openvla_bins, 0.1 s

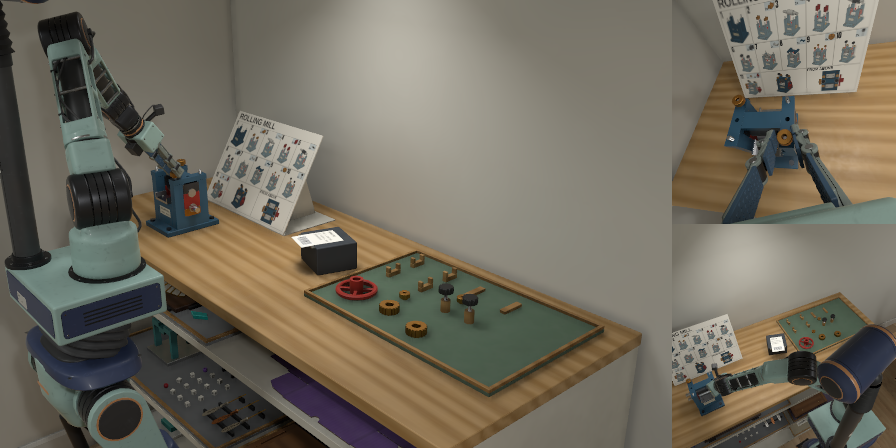R -452 -152 2172, 38 52 76, 82 20 -54, 26. Base. Camera 830, -1 -93 -36

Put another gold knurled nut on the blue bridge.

128 128 128 128 128 128 64 128 128 128
